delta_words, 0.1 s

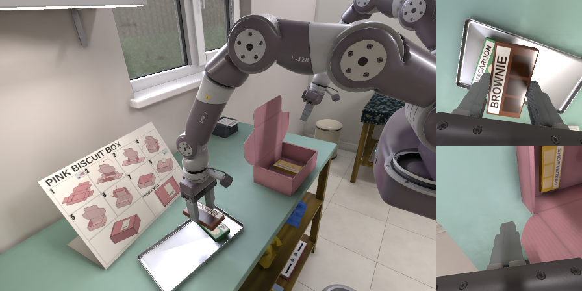R 352 420 987, -33 95 0, -63 -21 -75, 0. L -83 486 514, 0 100 0, -62 0 -78, 56. Base. Camera 600, -4 47 88, 100 8 0

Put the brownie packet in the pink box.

R right 0 tipaway 0 open 2 L right 56 up 7 away 40 tipright 1 close 1 B500500500
